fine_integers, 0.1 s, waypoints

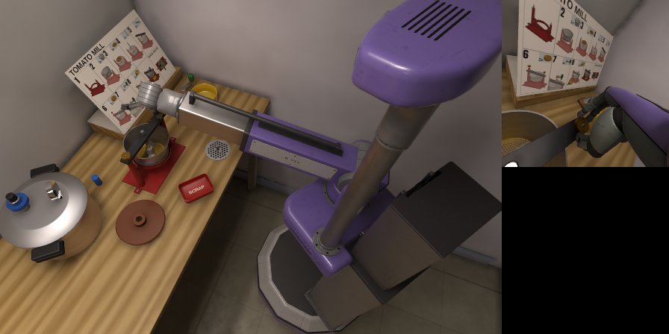R 660 395 204, 5 -1 -100, 92 -38 5, 24, tips 11 28 122, 27 65 123, 6 68 123, -8 29 65, -17 31 57. Base. Camera -188 559 1069, 45 -31 -84, -55 -84 2
65986,39451,20399,25815,17265,547,2395,1054,2782,12151,2667,6523,12278,551,6832,12255,-813,2878,6461,-1730,3126,5675,0,0,0

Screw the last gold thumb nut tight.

66016,39482,20424,25640,17589,512,3324,1222,2161,12107,2566,7217,12273,551,7442,12254,-789,2878,6551,-1698,3180,5899,-30,-12,2
